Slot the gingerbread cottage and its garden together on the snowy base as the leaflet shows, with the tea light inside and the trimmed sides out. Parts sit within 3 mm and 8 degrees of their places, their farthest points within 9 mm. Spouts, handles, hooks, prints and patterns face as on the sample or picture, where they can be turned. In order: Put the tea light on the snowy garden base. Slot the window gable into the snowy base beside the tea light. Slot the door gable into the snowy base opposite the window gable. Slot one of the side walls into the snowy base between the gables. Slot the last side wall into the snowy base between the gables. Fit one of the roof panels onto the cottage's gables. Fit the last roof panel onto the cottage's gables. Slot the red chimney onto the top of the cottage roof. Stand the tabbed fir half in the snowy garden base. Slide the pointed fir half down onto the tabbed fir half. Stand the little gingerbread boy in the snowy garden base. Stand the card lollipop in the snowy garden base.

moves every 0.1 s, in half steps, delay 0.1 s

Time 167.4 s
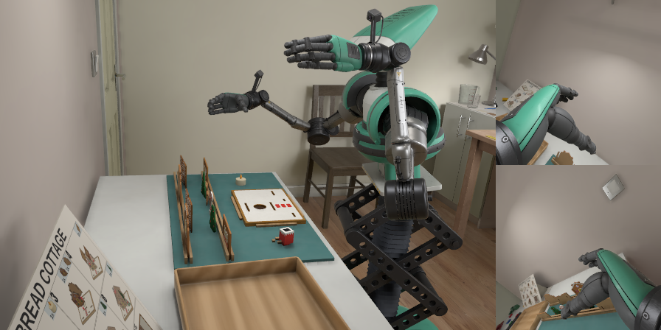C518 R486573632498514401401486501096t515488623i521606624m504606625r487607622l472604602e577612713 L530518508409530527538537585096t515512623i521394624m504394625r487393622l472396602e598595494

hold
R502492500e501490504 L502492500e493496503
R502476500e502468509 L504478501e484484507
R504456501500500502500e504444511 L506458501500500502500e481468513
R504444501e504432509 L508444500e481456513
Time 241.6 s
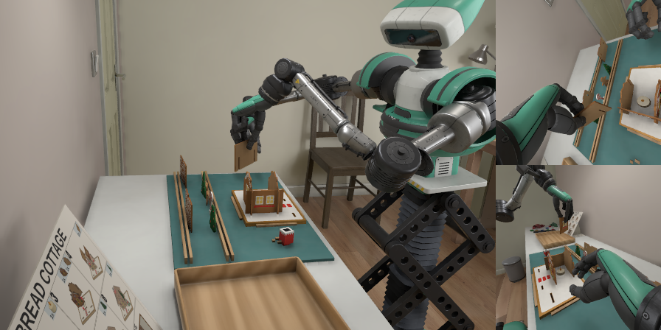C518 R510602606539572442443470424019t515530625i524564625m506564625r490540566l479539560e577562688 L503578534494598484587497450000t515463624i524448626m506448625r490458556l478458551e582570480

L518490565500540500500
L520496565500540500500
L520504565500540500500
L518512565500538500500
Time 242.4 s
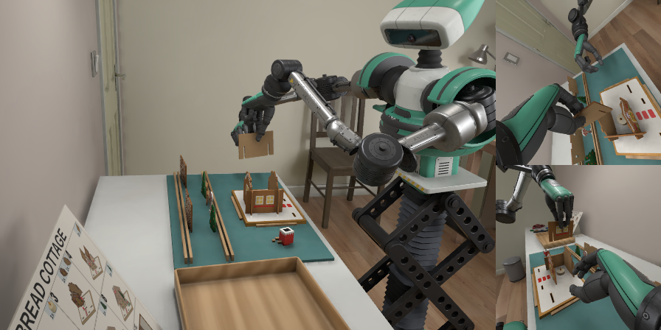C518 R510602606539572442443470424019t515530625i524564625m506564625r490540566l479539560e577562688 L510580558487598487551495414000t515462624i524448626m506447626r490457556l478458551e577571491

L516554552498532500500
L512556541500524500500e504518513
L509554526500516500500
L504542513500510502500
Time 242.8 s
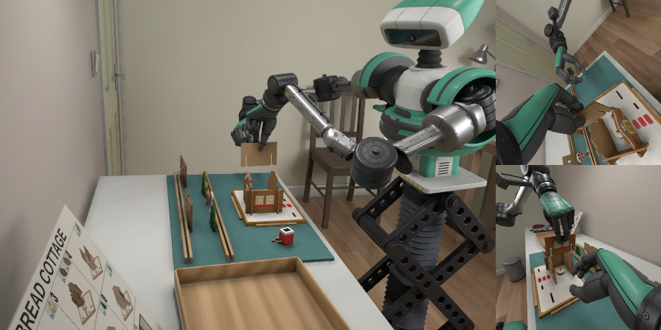C518 R510602606539572442443470424019t515530625i524564625m506564625r490540566l479539560e577562688 L513590569484598489530494405000t515462624i524448626m506447626r490457556l478458551e576575495

L501528504
L500514500t502490497i498506497m500504498
hold
hold
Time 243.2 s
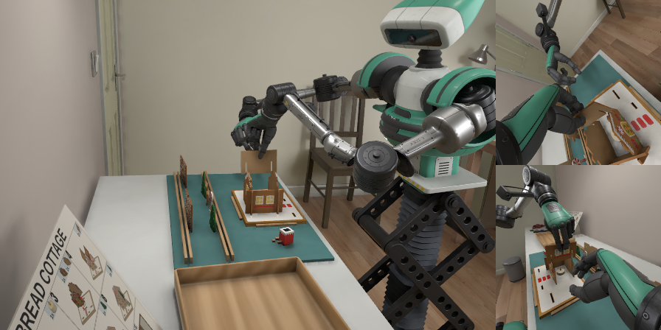C518 R510602606539572442443470424019t515530625i524564625m506564625r490540566l479539560e577562688 L513597571483598489526494404000t515462624i524449625m506447626r490457556l478458551e577577495

L502498500
hold
L502500500499498504500
L506500501500498512500
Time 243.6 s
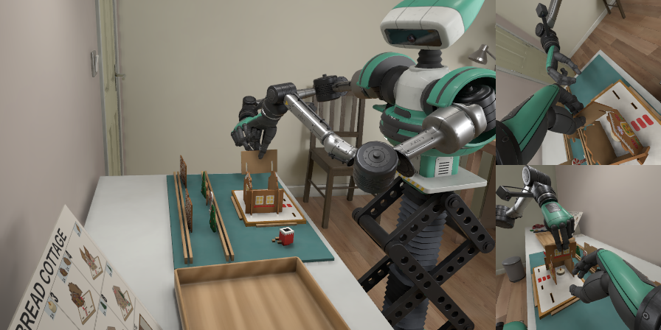C518 R510602606539572442443470424019t515530625i524564625m506564625r490540566l479539560e577562688 L513597571483598489526494404000t515462624i524448625m506447626r490457556l478458551e578577495

L508504500500498518500
L508506500500498518500
L506508499499498514500
L504506501
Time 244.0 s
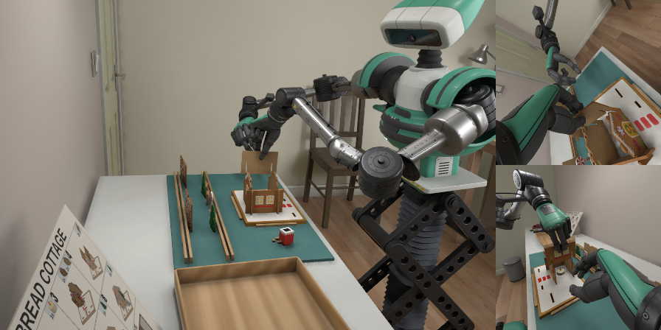C518 R510602606539572442443470424019t515530625i524564625m506564625r490540566l479539560e577562688 L514598571472595489528497404000t515462624i524448625m506447626r490457556l478458551e580580493

L502508500
L502506500
L500506500500500498500
L500504500501500496500
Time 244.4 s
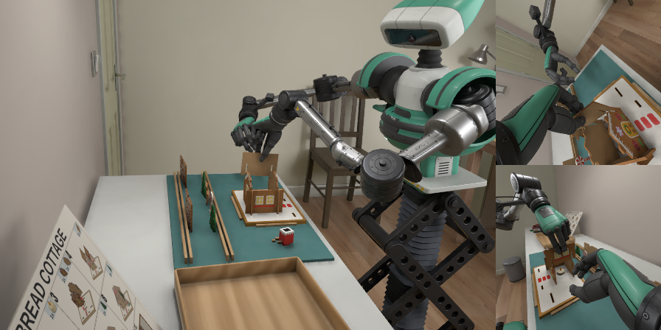C518 R510602606539572442443470424019t515530625i524564625m506564625r490540566l479539560e577562688 L514599571470595488528497404000t515462624i524448625m506447626r490457556l478458551e581581492

L498504500502500492500
L496502499502500490500
L494502499504500491500
L494502499504500493500
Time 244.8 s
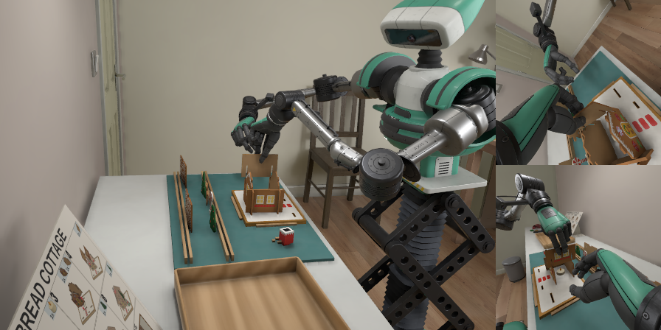C518 R510602606539572442443470424019t515530625i524564625m506564625r490540566l479539560e577562688 L514600571475596489528496404000t515462624i524448625m506447626r490457556l478458551e580580493

hold
hold
hold
L500506500
L500512500
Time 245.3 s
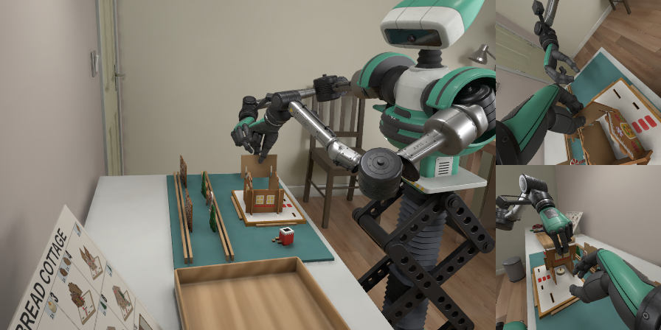C518 R510602606539572442443470424019t515530625i524564625m506564625r490540566l479539560e577562688 L513600571478597490528497404000t515462624i524448625m506447626r490457556l478458551e580580493

L500520500
L500526500
L500530500
L500532498
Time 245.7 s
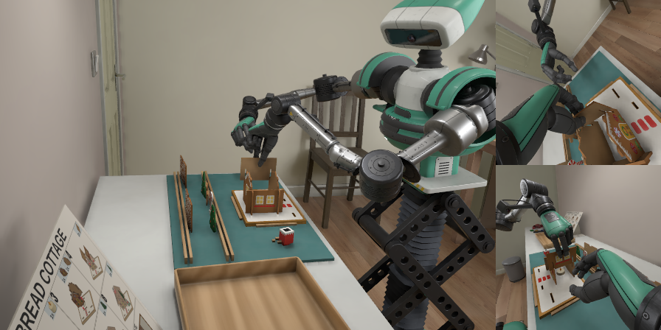C518 R510602606539572442443470424019t515530625i524564625m506564625r490540566l479539560e577562688 L513604571477597491528497404000t515462624i524448625m506447625r490457556l478458551e581582493

L500530498502500500500
L500528498
L500522498504500501500
L500520498504500499500
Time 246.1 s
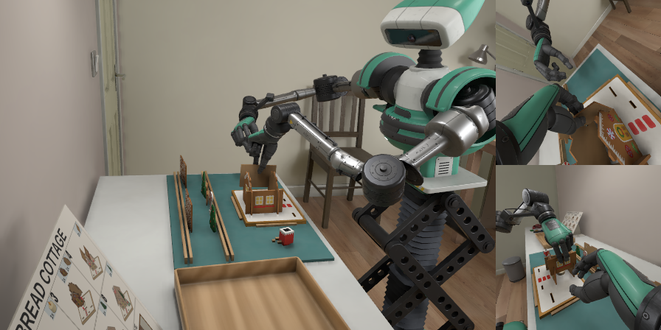C518 R510602606539572442443470424019t515530625i524564625m506564625r490540566l479539560e577562688 L513609571477597491528498404000t515462624i524449625m506447625r490457556l478458551e583584493

L500516498504500501500
L500512498504500501500
hold
hold
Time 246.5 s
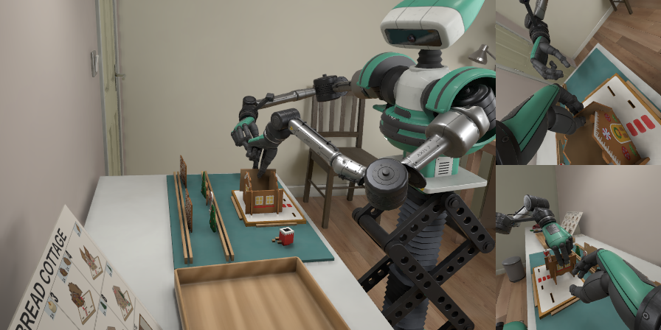C518 R510602606539572442443470424019t515530625i524564625m506564625r490540566l479539560e577562688 L513612571477597494528501404000t515462624i524448625m506447625r490457556l478458551e585586492

hold
L500506500m500505498
L500512500500500498500
L498520500501500496500
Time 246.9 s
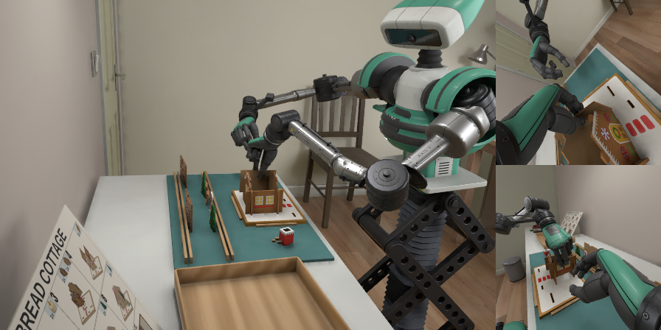C518 R510602606539572442443470424019t515530625i524564625m506564625r490540566l479539560e577562688 L513613571477597494528501404000t515462624i524449625m506447625r490457556l478458551e585586492

L498524500501500496500
L500526500503500496500
L500524500503500496500
L500520500
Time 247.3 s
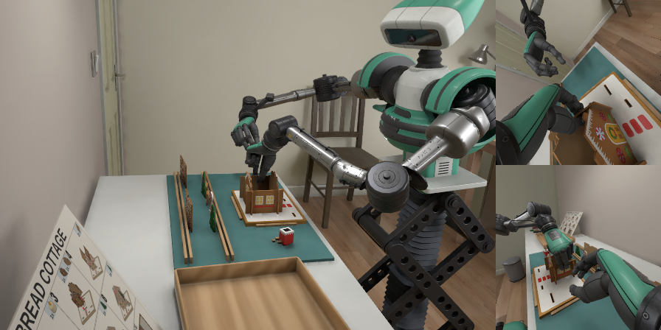C518 R510602606539572442443470424019t515530625i524564625m506564625r490540566l479539560e577562688 L513618571479598496528502404000t515463624i523449625m506448625r490457556l478458551e586588492

L500516500
L500512500
L500508500
hold
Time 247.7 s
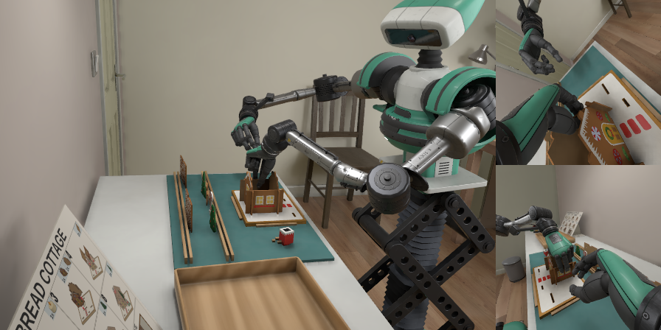C518 R510602606539572442443470424019t515530625i524564625m506564625r490540566l479539560e577562688 L513620571480598496528502404000t515463624i523449625m506448625r490457556l478458551e586589493

hold
L500504500t502492498i499504499m500503499
L500500500t501497499i500501499m500501499
Lt500501500i500499500m500499500
L500500500t500501500i500499500m500499500
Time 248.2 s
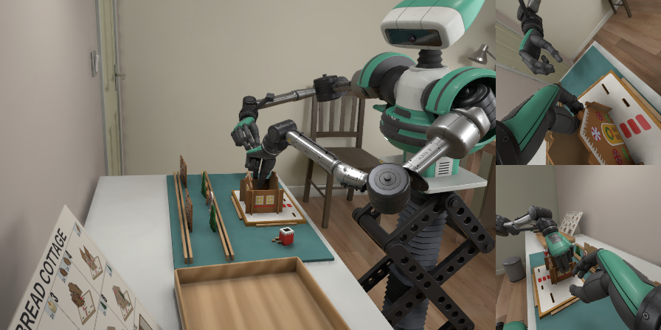C518 R510602606539572442443470424019t515530625i524564625m506564625r490540566l479539560e577562688 L513620571480598496528502404001t515463625i524448625m507447625r490457556l478458551e586589493

Lt500502500i500498500m500498500
Lt500502500i500497500m500497500
Lt500505500i500493500m500494500r500501501l500501501
Lt500503500r500500503l500500503
Lt501500500m500496500r500501504l500501504
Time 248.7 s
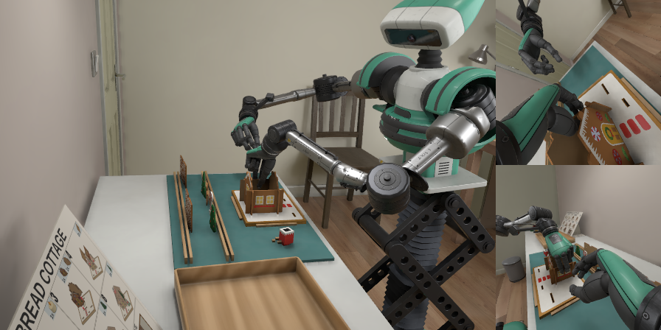C518 R510602606539572442443470424019t515530625i524564625m506564625r490540566l479539560e577562688 L513620571480598496528502404006t514466625i524445625m507444625r490457556l478458551e586589493

Lr500501503l501502506
Lr500503504l501502504
L502494500r500502504l500500502
L504488501l500500502
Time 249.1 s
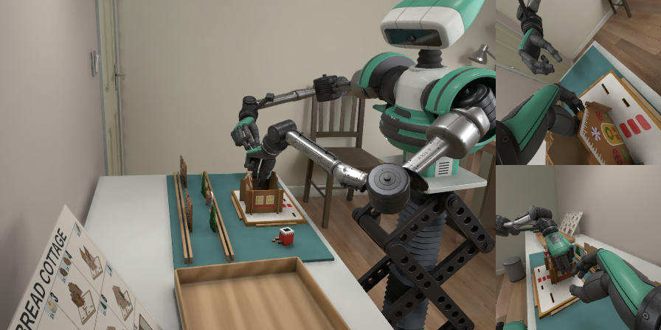C518 R510602606539572442443470424019t515530625i524564625m506564625r490540566l479539560e577562688 L513620571480598496528502404012t515467625i524440625m507440625r490459561l478460557e586589493

L502476498500498500500r500500502
L499462496502494500500r500500502
L492446490502488498500t500504500i500496500m500497500l501501501
L483436482505480497500
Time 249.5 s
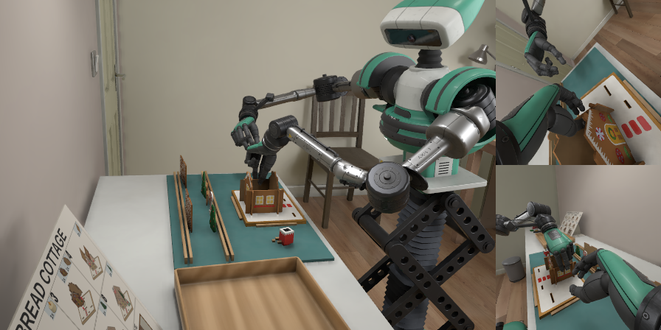C518 R510602606539572442443470424019t515530625i524564625m506564625r490540566l479539560e577562688 L513616570480598496529502404012t515467625i524440625m507439625r490460565l478460559e586588492

L470428476507472497500t500503500
L461432468507464495500
L456436465507460495500
L456444465507460495500
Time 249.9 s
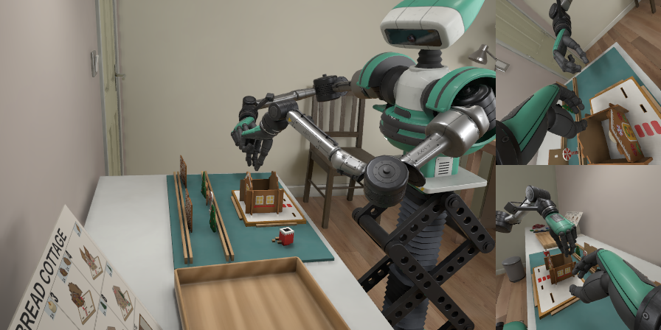C518 R510602606539572442443470424019t515530625i524564625m506564625r490540566l479539560e577562688 L508602566483598497546505411019t515470625i524436625m507437625r490460566l479461560e583583491

L456450467507460497500
L456460465505460495500
L454468464505460495500
L454476464505460495500
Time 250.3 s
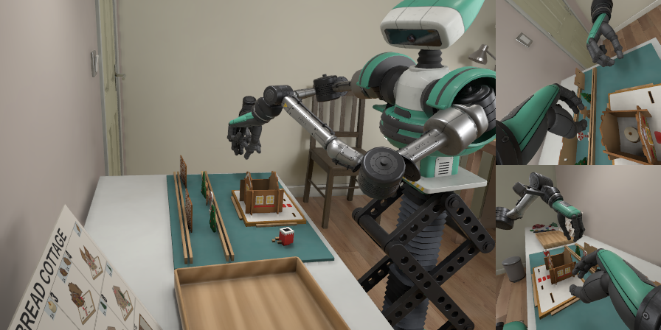C518 R510602606539572442443470424019t515530625i524564625m506564625r490540566l479539560e577562688 L499592559487599497569507428019t515470625i524436625m507437625r490460566l479461560e580579492

L456482465505458497500
L456492465505458497500
L456500465505460497500
L454508464503460496500
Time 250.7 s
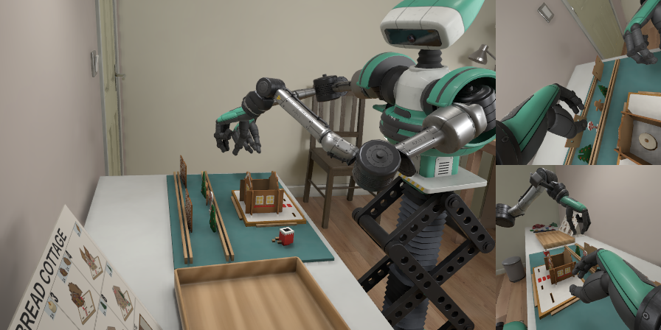C518 R510602606539572442443470424019t515530625i524564625m506564625r490540566l479539560e577562688 L490588552490600498587507451019t515470625i524436625m507437625r490460566l479461560e577575494

L456516465503460496500
L456524465503460496500
L456532465503458496500
L456540467503458496500
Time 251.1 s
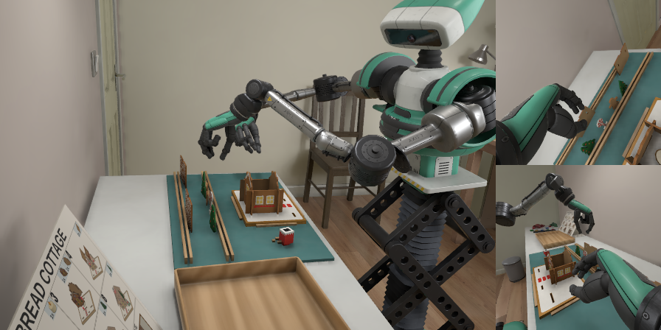C518 R510602606539572442443470424019t515530625i524564625m506564625r490540566l479539560e577562688 L482591544494600498597505477019t515470625i524436625m507437625r490460566l479461560e575574497

L454548464501460496500
L454556464501460496500
L458558467501462496500
L463556470501464496500
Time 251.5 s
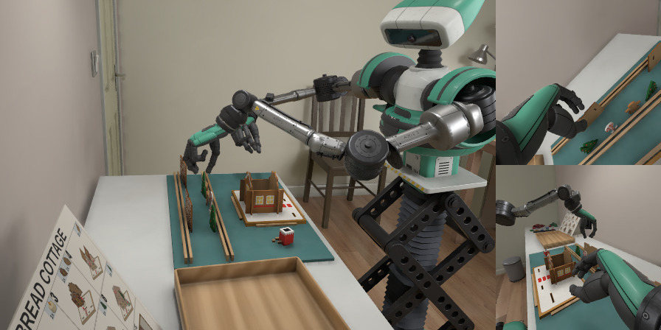C518 R510602606539572442443470424019t515530625i524564625m506564625r490540566l479539560e577562688 L474599538497600498600503502019t515470625i524436625m507437625r490460566l479461560e573572503

L470546478500472498500
L478532486500482498500
L489518492500490500500
hold
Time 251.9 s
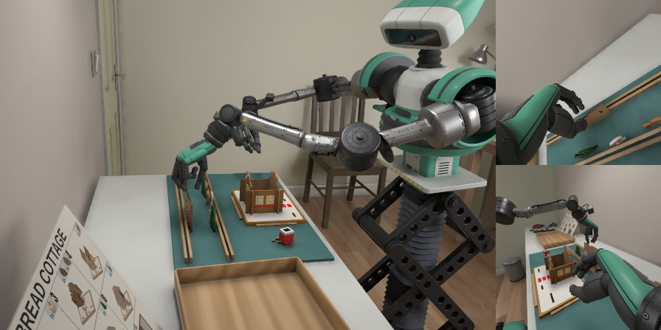C518 R510602606539572442443470424019t515530625i524564625m506564625r490540566l479539560e577562688 L466610532501600499597500526019t515470625i524436625m507437625r490460566l479461560e570569511

L500502498
hold
hold
L500508500
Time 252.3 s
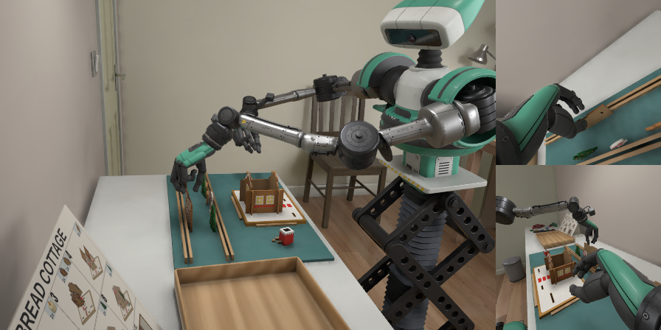C518 R510602606539572442443470424019t515530625i524564625m506564625r490540566l479539560e577562688 L466611532500600499596500528019t515470625i524436625m507437625r490460566l479461560e570569512

L500518500
L500532500
L500538502t500496500i500502500m500503500
L500536502t500494500i500505500m500505500e499502504
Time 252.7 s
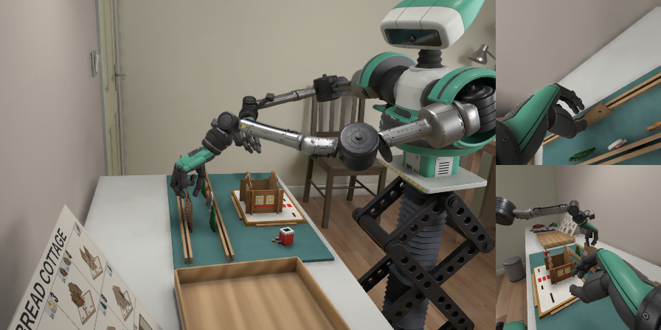C518 R510602606539572442443470424019t515530625i524564625m506564625r490540566l479539560e577562688 L466616532500600499596500527019t515470625i524436625m507437625r490460566l479461560e570570512

L500524502t500494500m500505500e498496500
L500512498t500494500i500505500m500505500e496498497
L502504500500500500500t500495500i500505500m500505500
Lt500495500i500505500m500505500
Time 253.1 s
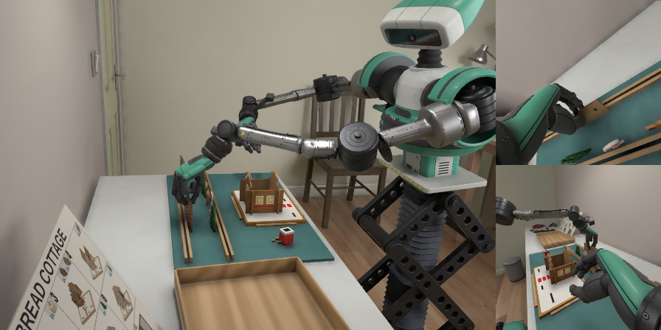C518 R510602606539572442443470424019t515530625i524564625m506564625r490540566l479539560e577562688 L466620532500600498596500527007t515464625i524441625m507442625r490460566l479461560e571570513

Lt500495500i500505500m500505500
Lt500498499i500503500m500501499
Lt500493498i499502499m499502499l500500499
Lt501488496i499504498m499504497r500499498l500500498
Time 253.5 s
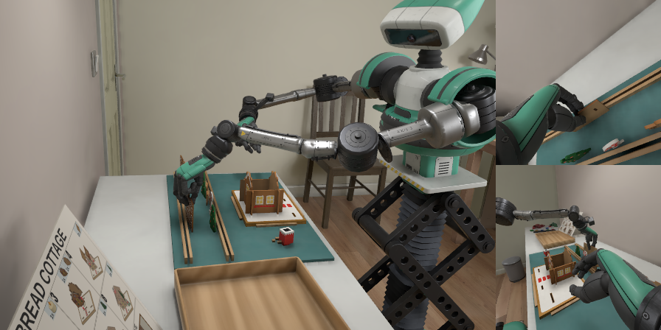C518 R510602606539572442443470424019t515530625i524564625m506564625r490540566l479539560e577562688 L466620532500600498596500527001t515462625i524446626m507445626r490460566l479461560e571571512

Lt501486495i499505498m499506497r500500497l501500497
Lr500500497
L500494500t501488496r500500497l501499497
L500486500t501489496r500500497
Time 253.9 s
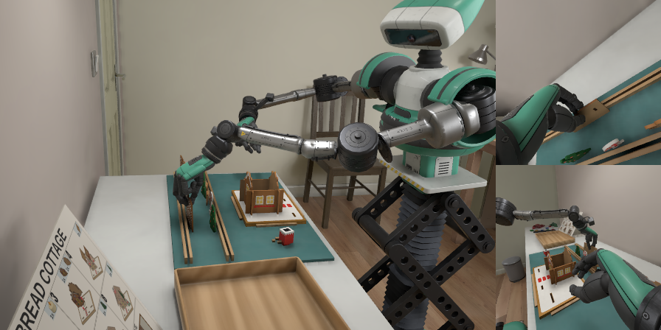C518 R510602606539572442443470424019t515530625i524564625m506564625r490540566l479539560e577562688 L466620532500600498596500527000t515460625i524445626m506445625r490460563l479461557e571571512

L500474500r500500497l500500498
L500464500r500500497l500500498
L500460500t501489496l500500498
L500468498r500499498l500499498
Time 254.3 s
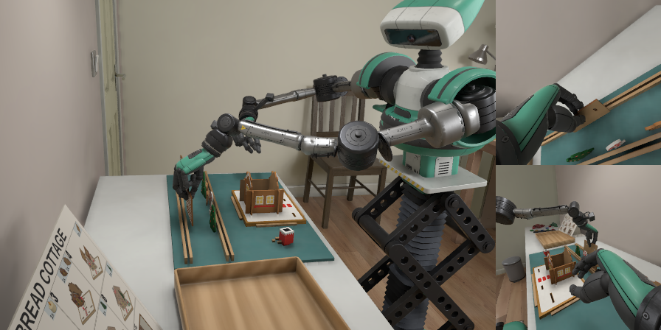C518 R510602606539572442443470424019t515530625i524564625m506564625r490540566l479539560e577562688 L466615532500600498596500527000t515460625i524445626m506445625r490460559l479460554e570569512

L500480498r500499498l500499498
Li498505498
L502496500
Lr500499499l500499499
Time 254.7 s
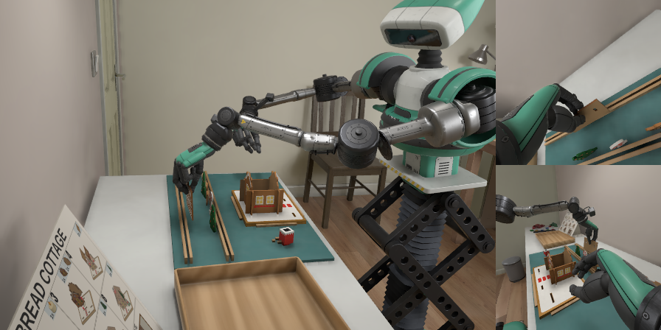C518 R510602606539572442443470424019t515530625i524564625m506564625r490540566l479539560e577562688 L466611532500600498596500527000t515460624i524445626m506445625r490459557l478459552e570568511

hold
hold
L504496503502504500500t501490497r499498499
L507490505504508501500
L517482509507514504500
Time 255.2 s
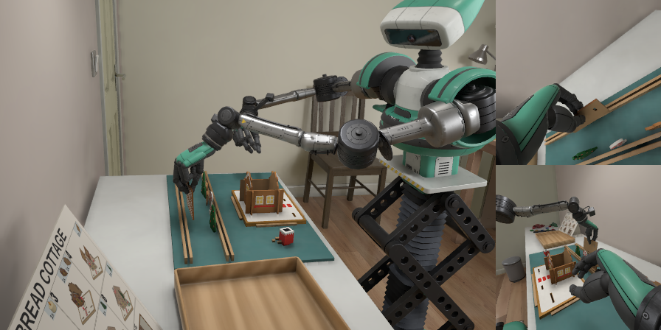C518 R510602606539572442443470424019t515530625i524564625m506564625r490540566l479539560e577562688 L466611532500600499596500527000t515460624i523445626m506445625r490458556l478458551e570568510

L524472513511522504500
L531466516517528505500
L533460521519532506500
L537462521519534508500
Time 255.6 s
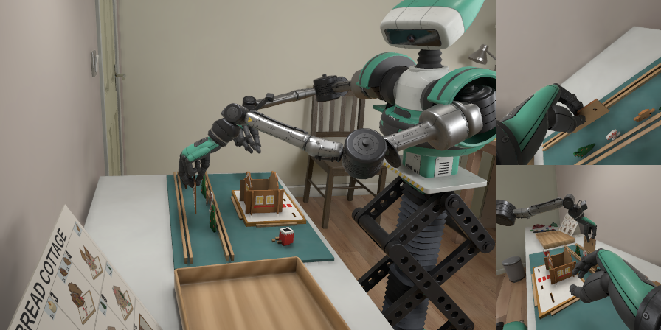C518 R510602606539572442443470424019t515530625i524564625m506564625r490540566l479539560e577562688 L470606535498600506599501513000t515460625i523445626m506446625r490457556l478458551e573573503

L539464522520534510500
L539468522520534510500
L537470521520534512500e525520464
L537474521520534512500
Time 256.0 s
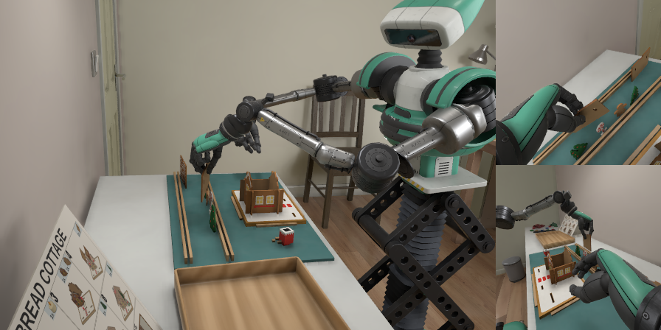C518 R510602606539572442443470424019t515530625i524564625m506564625r490540566l479539560e577562688 L477599540495598520599508490000t515460625i523445626m506446625r490457556l478458551e578578495

L537476521520532514500
L536480523520532514500
L536484523517532516500
L537488521517532518500
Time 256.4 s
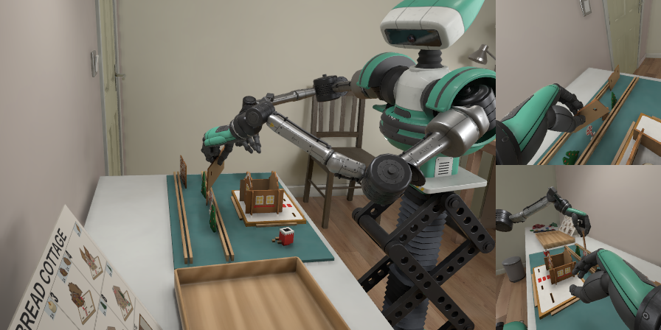C518 R510602606539572442443470424019t515530625i524564625m506564625r490540566l479539560e577562688 L484595545492594533594518472000t515460625i523445626m506446625r490457556l478458551e583583489

L537490521519530520500
L537494521519530520500
L536498523519530520500
L536500523516530522500
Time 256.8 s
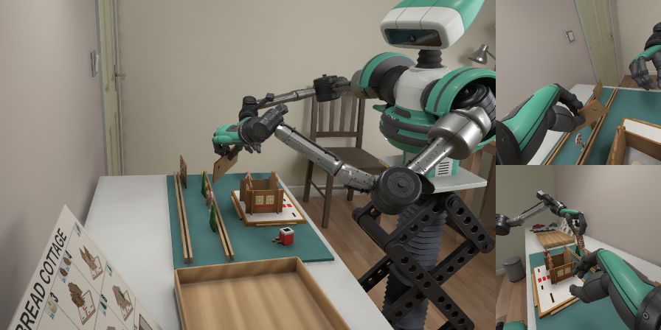C518 R510602606539572442443470424019t515530625i524564625m506564625r490540566l479539560e577562688 L492593551489587547581535454000t515460625i523445626m506446625r490457556l478458551e589589487

L536504523516528522500
L536506523518528524500
L536510523517528526500
L536512523515526525500
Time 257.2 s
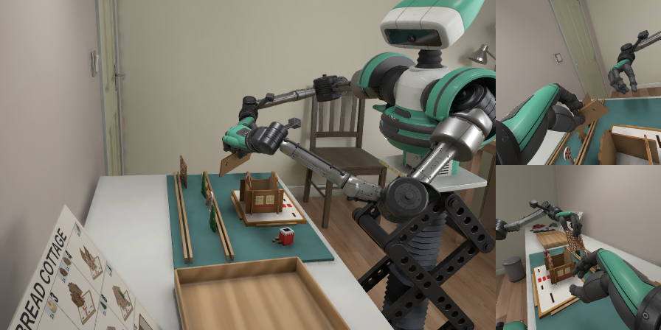C518 R510602606539572442443470424019t515530625i524564625m506564625r490540566l479539560e577562688 L499593556487579559564553444000t515460625i523445626m506446625r490457556l478458551e594595489

L536516523515524527500
L536520523515524527500
L536524523515524527500t500489496m500504498
L536524523515524529500
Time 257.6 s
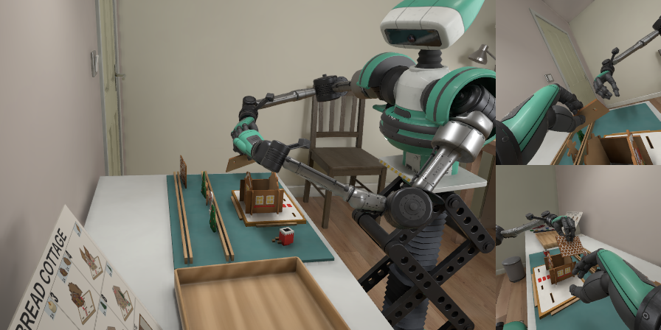C518 R510602606539572442443470424019t515530625i524564625m506564625r490540566l479539560e577562688 L506596561484570570542569441000t515460625i523445626m506446625r490457556l478458551e599601494

L535528521515522529500
L529528516513518525500e513514515
L524524513510514520500e508506500
L517520505506510513500e505500495
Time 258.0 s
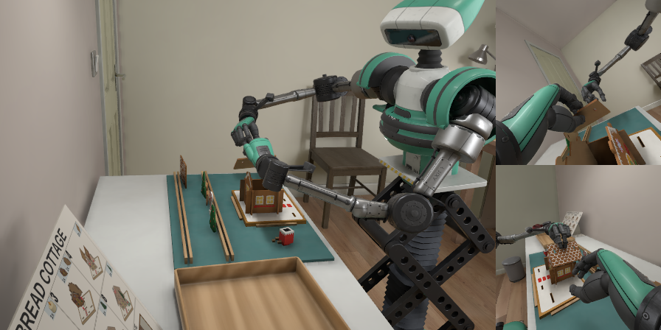C518 R510602606539572442443470424019t515530625i524564625m506564625r490540566l479539560e577562688 L513601566483559579519581444000t514460624i523445626m506445625r490457556l478458551e603606499

L510514502503506507500
L504506499
L502502500
hold
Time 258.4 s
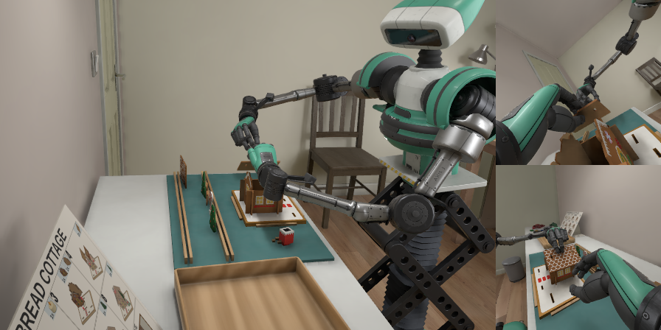C518 R510602606539572442443470424019t515530625i524564625m506564625r490540566l479539560e577562688 L515604567483555582511583446000t514460624i523445626m506445625r490457556l478458551e603606499

hold
L503504496503498496500
L504508493505494495500
L506512491506490491500
L504512491506490489500
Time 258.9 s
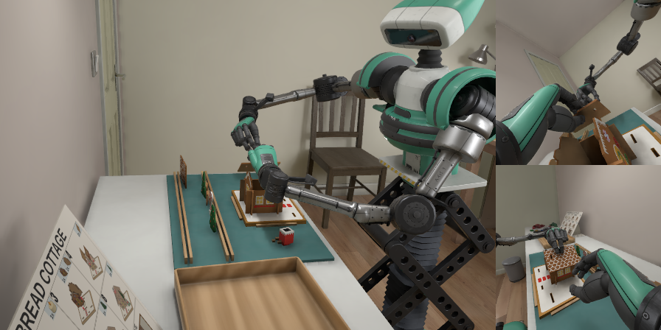C518 R510602606539572442443470424019t515530625i524564625m506564625r490540566l479539560e577562688 L516605566483555582514584447000t514460624i523445626m506445625r490457556l478458551e605607499

L504512491
L502510492503496496500
L501508494
L501506496
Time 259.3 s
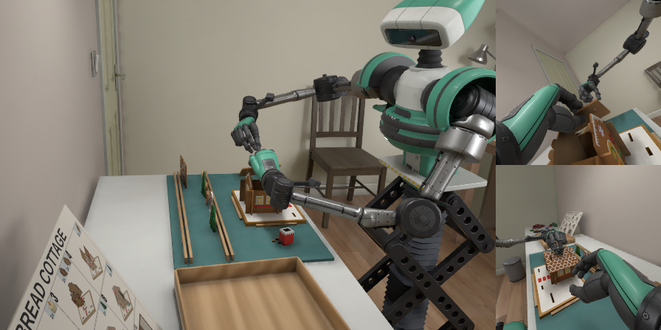C518 R510602606539572442443470424019t515530625i524564625m506564625r490540566l479539560e577562688 L516607565482553583521584450000t514460624i523445626m506445626r490457556l478458551e608609498

Lt502490497m500506498
L498502498500502502500
L498502498499504506500
L498504498498506508500
